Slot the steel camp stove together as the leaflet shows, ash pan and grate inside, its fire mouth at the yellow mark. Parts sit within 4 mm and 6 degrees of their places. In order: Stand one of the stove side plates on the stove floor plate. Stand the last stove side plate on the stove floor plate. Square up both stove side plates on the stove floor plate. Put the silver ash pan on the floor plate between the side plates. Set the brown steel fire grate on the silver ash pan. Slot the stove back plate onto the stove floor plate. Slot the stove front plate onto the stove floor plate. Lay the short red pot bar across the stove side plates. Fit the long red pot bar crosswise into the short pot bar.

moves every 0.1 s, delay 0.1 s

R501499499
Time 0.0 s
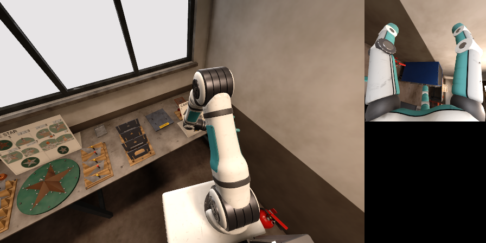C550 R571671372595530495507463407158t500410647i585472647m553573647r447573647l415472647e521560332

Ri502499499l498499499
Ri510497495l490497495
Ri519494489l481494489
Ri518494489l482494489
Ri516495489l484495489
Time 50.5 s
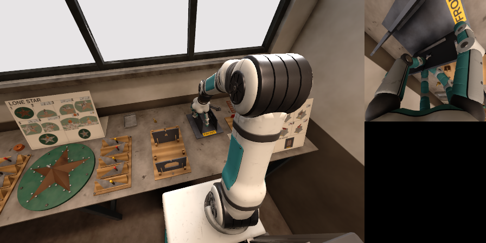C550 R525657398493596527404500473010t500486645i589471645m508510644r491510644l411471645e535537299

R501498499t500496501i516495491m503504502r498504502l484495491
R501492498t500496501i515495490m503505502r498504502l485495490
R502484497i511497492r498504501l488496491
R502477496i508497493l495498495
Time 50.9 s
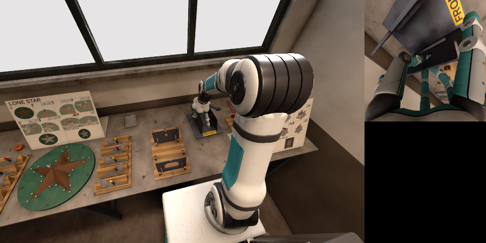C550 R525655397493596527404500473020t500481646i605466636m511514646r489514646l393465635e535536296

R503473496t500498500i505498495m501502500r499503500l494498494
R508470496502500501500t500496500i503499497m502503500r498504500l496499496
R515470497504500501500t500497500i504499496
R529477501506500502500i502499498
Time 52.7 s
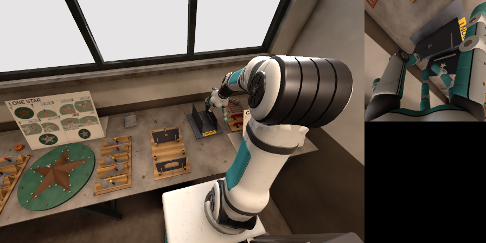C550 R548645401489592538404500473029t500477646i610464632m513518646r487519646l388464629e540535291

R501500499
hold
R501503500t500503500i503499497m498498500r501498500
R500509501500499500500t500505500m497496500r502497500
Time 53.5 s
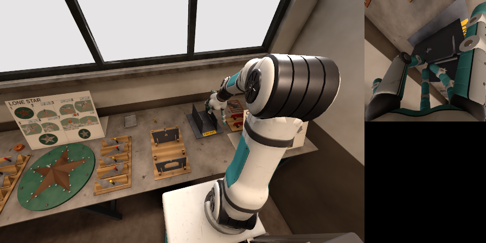C550 R548652402489592537404500473022t500482646i611464631m511515646r488516646l388464629e541536295

R499512501t500501500m499499500
R500511501t500504498i501500499m497497498r502497498l502501502
R500508501t500498501i503499497m500501501r500500501l500500499
hold
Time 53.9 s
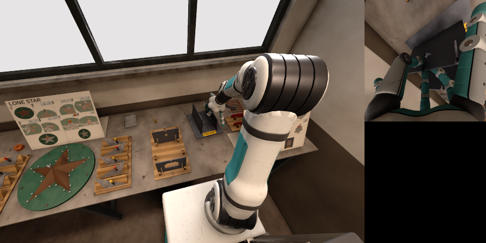C550 R547658403490592537404500473014t500486645i610464632m509512645r490514645l390465632e541538300

hold
Rt500501501m500500501l497499497
Rt500505500m497496500r503497500
Rr503496500
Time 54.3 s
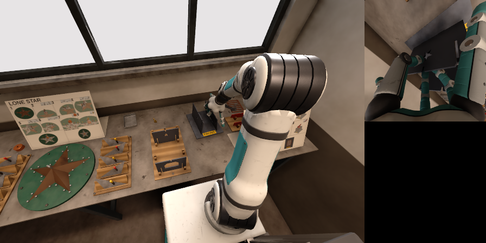C550 R547658403490592537404501473018t500484647i611464631m510514647r489515647l391465633e541538300

Rt500506500m497495500r503496500
Rt500505500m497495500r503495500
Rt500505500m497495500r503495500
Rt500506500m496495501r504495500
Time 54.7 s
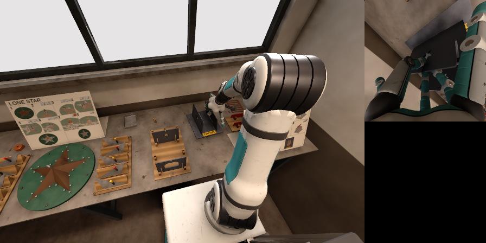C550 R547658403490592537404501473006t500490647i611464631m507508648r492510647l390465632e541538300

Rt500501499m495494501r505495500
Rt500506497i501500499m496495496r504495497
Rt500515489i499500501m490488488r509488490l499499499
Rt500524483i496501503m486482481r514483483l502500502
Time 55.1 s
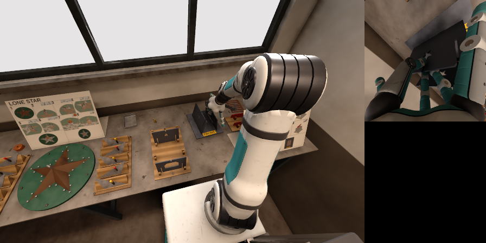C550 R547658403490592537404501473002t500491647i611464631m506506648r493507648l391465632e541538300

Rt500526481i494502505m485481481r515481482l505501504
Rt500524482i493502505m485480482l507502505
Ri494502505r514481484l506502505
R501498498i494502504l506502505
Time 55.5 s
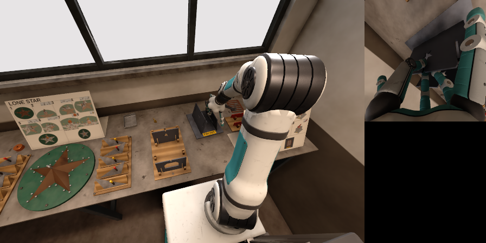C550 R547658403490592537404501473000t500493646i604466637m505506647r494507647l397466637e541538300

R503497499t500523483i494502504l506502504
R506497500l503501502
R508496500i494502503l502501501
R508496500i494502503l503501501
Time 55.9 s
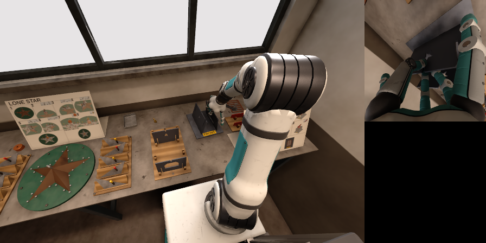C550 R549658403490592537404501473001t500493646i598468641m505507647r494507647l402468641e542538300

R507496501i494502503l503501502
R506496501i494502503l504501502
R504496500r514482484l505502502
Rl503501501
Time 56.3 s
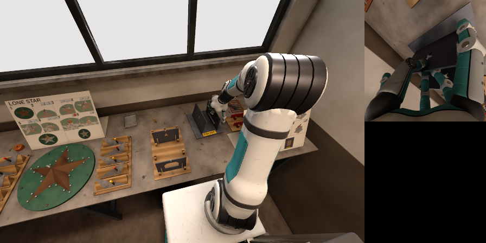C550 R552657404490592537404500473000t500493646i591470644m505507647r494507647l405469643e542538301

Rl503501501
Rl503501501
hold
R501498499
hold
R502498499
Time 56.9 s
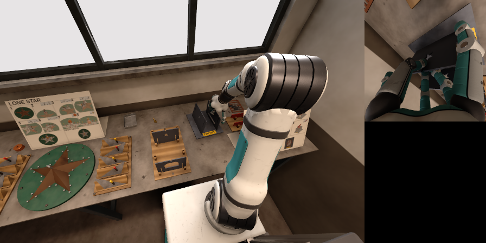C550 R552657404490592537404500473000t500493646i589471645m505507647r494507647l411471645e543538301

R501498499
hold
Rt500518488m488484487r510486489
Rt500506496m496494496r504495497
Rt500499500m500501500r500501500
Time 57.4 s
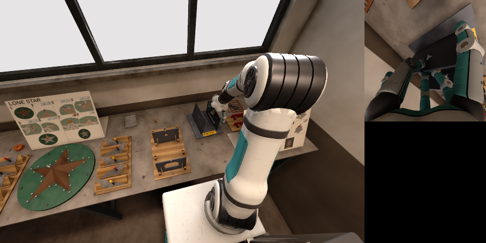C550 R552658404490592537404500473001t500492646i589471645m505507647r494507647l411471645e543538301

Rm500501500
R501498498t500500499m500501499r500501499
Rt500500499m500500499r500500499
Rt500498499i503499499m501502499r499502499l497499499
